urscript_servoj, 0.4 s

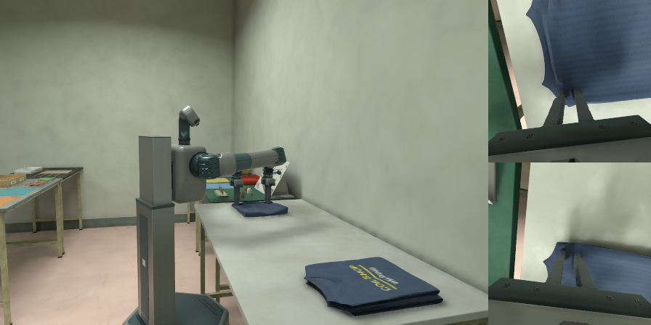R joints 96 5 -108 70 -79 75 81, 681 36 21, 0 0 -100, -31 -95 0, 23. L joints 84 32 -90 124 83 -90 74, 474 104 21, 1 0 -100, -31 -95 0, 23. Torso joints 611. Base. Camera -736 -1637 520, 59 80 -11, 81 -59 1
servoj([1.6695, 0.0820, -1.8818, 1.2216, -1.3745, 1.3158, 1.4138]) # right
rq_move(209) # right
servoj([1.4595, 0.5644, -1.5702, 2.1696, 1.4479, -1.5753, 1.2862]) # left
rq_move(209) # left
set_torso([0.611])
set_base([0.000, 0.000, 0.0000])

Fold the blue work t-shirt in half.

servoj([1.6673, 0.0877, -1.8847, 1.2269, -1.3757, 1.3148, 1.4165]) # right
rq_move(210) # right
servoj([1.4551, 0.5593, -1.5724, 2.1687, 1.4452, -1.5726, 1.2901]) # left
rq_move(210) # left
set_base([0.000, 0.000, 0.0003])
